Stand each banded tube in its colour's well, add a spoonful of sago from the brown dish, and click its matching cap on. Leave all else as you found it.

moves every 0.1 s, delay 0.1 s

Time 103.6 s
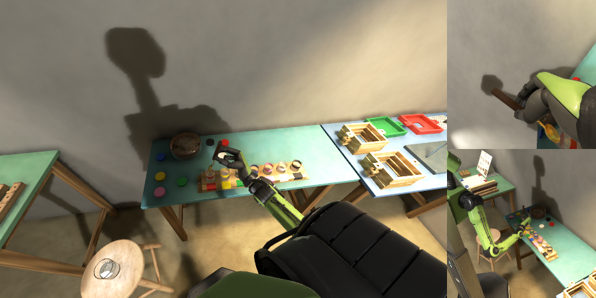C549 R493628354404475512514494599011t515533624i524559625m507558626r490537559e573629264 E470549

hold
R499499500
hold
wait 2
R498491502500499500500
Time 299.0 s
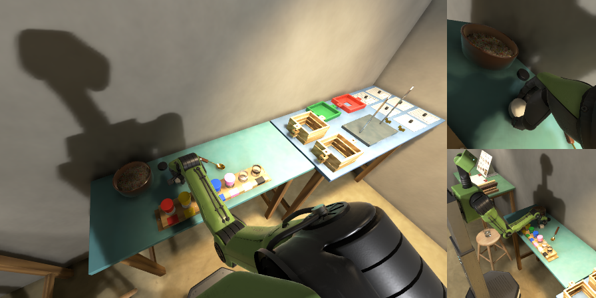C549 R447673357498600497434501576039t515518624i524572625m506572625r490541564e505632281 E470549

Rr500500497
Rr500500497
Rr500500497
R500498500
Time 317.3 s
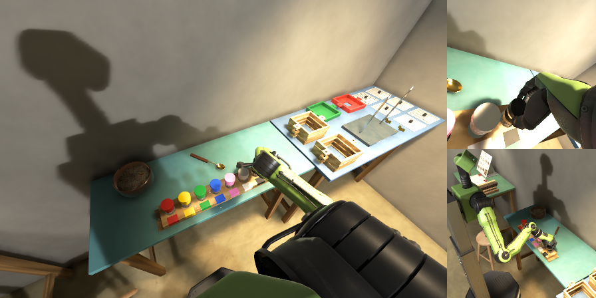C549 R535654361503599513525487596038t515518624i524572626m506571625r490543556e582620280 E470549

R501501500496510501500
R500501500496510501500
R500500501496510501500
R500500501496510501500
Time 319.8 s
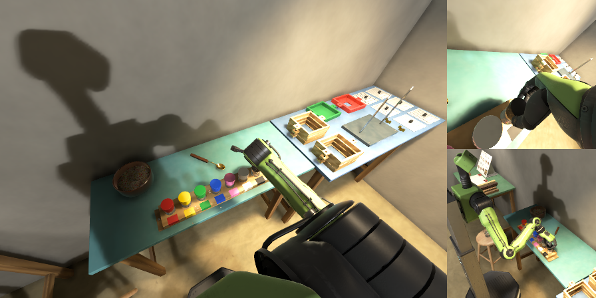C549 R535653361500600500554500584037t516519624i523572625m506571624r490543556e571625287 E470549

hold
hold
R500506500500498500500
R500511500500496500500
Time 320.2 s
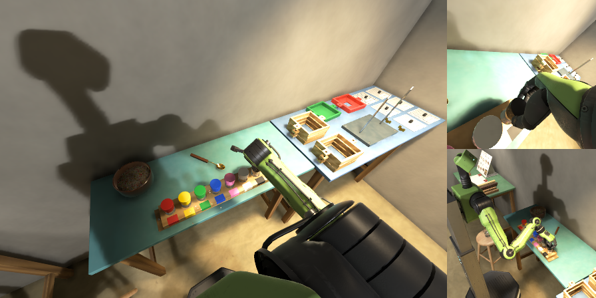C549 R535653361500600500554500584037t516519624i523572625m506571624r490543556e570625287 E470549

R500509499
hold
hold
hold
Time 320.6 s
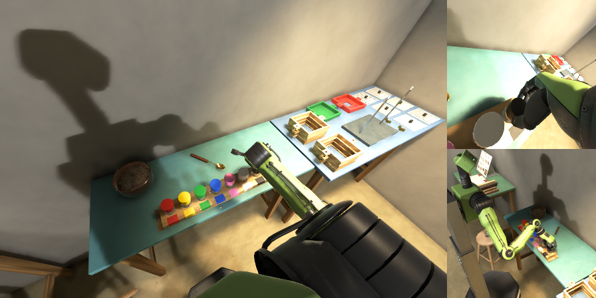C549 R535656361500600500551500586037t516519624i523572625m506571624r490543556e571625286 E470549

hold
hold
Rt500515498i499493499m500494499
Rt499500500i500499500m500499500
Rt500499500i500501500m500501500
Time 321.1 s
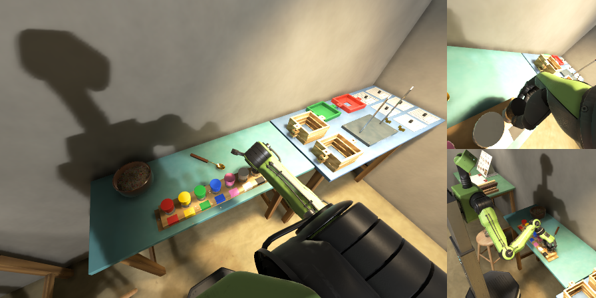C549 R535656361500600500551500586038t516518624i523572625m506571624r490543556e571625286 E470549

Rt500498500i500503500m500503500
Rt501498500i500504500m500504500
Rt500493500i500508500m500508500r500499502
Rt500487499i500514500m500515500r500499505
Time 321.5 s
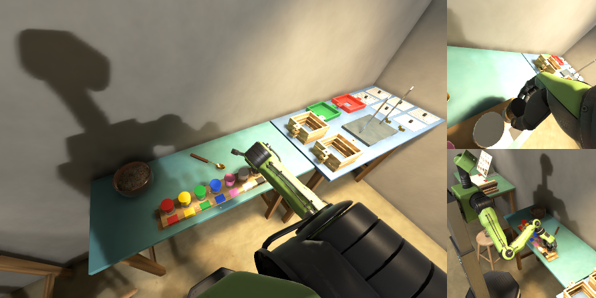C549 R535656361500600500551500586044t516516625i524575625m506574625r490543556e571625286 E470549

Rt499490500m500513501r500497506
Rr500498506
Rr500499505
hold
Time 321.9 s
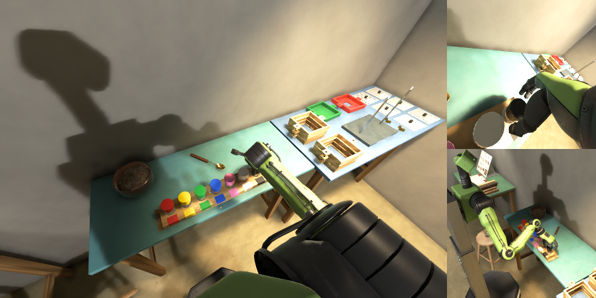C549 R535656361500600500551500586069t515504624i524588625m506588625r490540562e571625286 E470549

R500499500
hold
Rr500500501
R499499500
hold
R500493500500502500500
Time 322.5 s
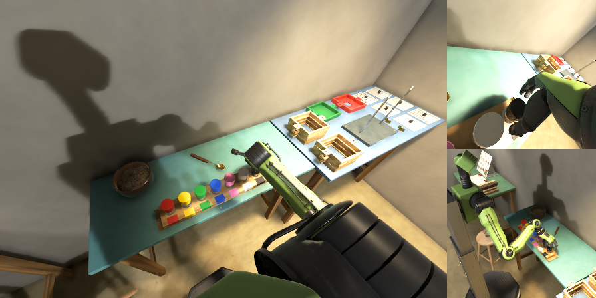C549 R535655361500600500551500586070t515504625i524589625m506589626r490540566e571625286 E470549

R500484500500505500500
R500473500500508500500
R500463500501509499500
R500464500
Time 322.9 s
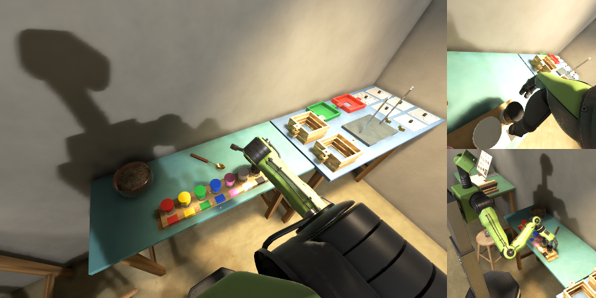C549 R535649361500600500557500582070t515504625i524589625m506589626r490540566e570624289 E470549

R500473499502500498500
R500485499502497498500
R500493500501497499500
R500498500
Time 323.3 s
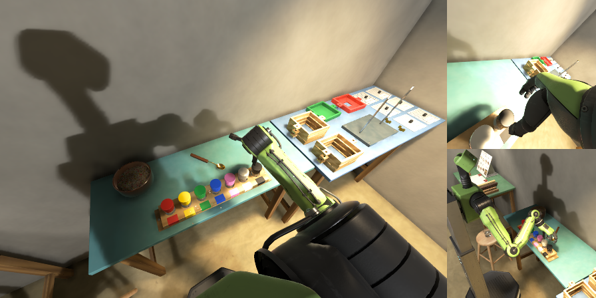C549 R535637361502600503559496581070t515504625i524589625m506589626r490540566e569622294 E470549

hold
R500500500500500500500
hold
hold
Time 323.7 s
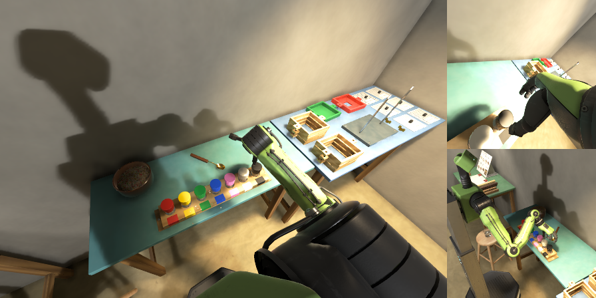C549 R535637361503600503558496581070t515504625i524589625m506589626r490540566e569622294 E470549

hold
hold
hold
hold
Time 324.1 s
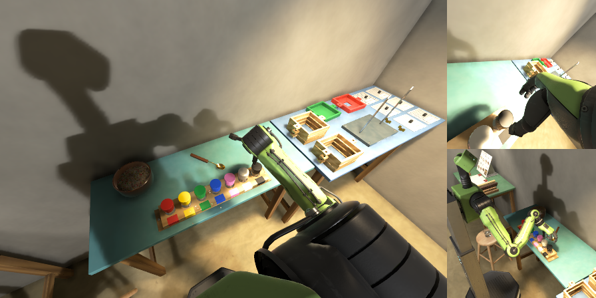C549 R535637361503600503558496581070t515504625i524589625m506589626r490540566e569622294 E470549

hold
hold
hold
hold
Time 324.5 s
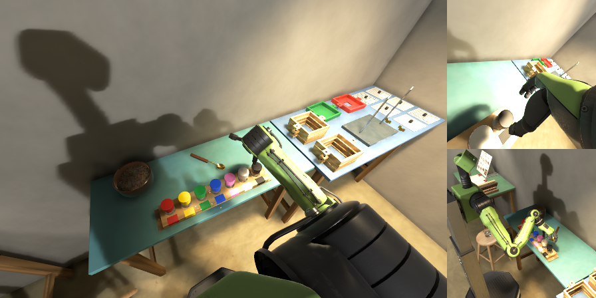C549 R535637361503600503558496581070t515504625i524589625m506589626r490540566e569622294 E470549

done
